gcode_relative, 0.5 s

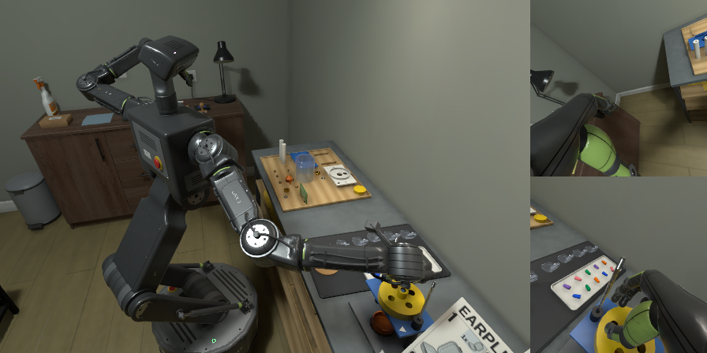R 212 -731 169, 11 27 -96, 97 -25 4, 32, tips 15 24 125, 24 70 126, 6 70 126, -10 40 66, -22 39 60. L 312 482 386, 0 0 -100, -100 0 0, 96, tips 15 12 123, 21 -106 124, 4 -106 125, -13 -107 122, -28 -104 102. Base. Camera -376 -891 815, 56 62 -55, 73 -68 -3

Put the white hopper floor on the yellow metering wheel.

T1 G91 G1 X-0.1 Y-0.5 Z12.1 A0.0 B0.0 C0.0 S54.1
T1 M100 (thumb) 0.2 -17.1 0.0
T1 M100 (index) 0.0 16.7 0.0
T1 M100 (middle) 0.0 16.5 0.0
